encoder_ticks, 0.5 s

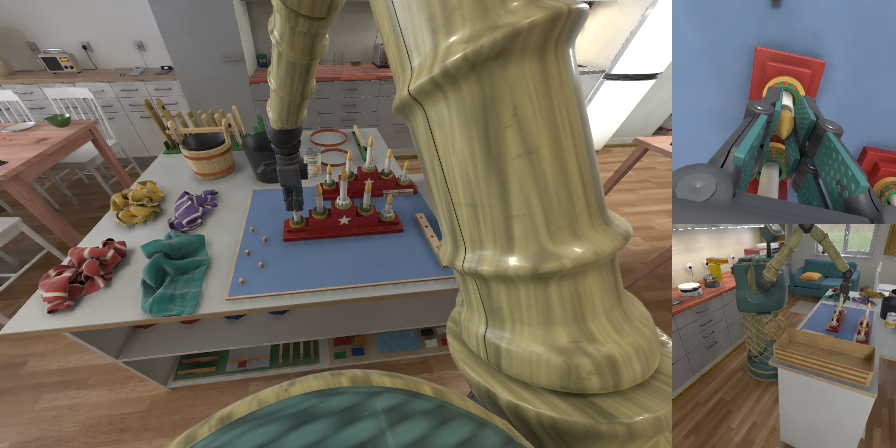R joints 147 -8 6 105 5 -41 114, 725 -110 131, 0 1 -100, 95 -32 0, 15. Torso joints 558. Base. Head -20 43. Camera 128 -28 592, 69 -25 -68, -34 -94 0
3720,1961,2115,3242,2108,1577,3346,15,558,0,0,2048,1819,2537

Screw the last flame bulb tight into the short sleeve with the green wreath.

3720,1958,2113,3243,2110,1578,3349,27,558,0,0,2048,1820,2537
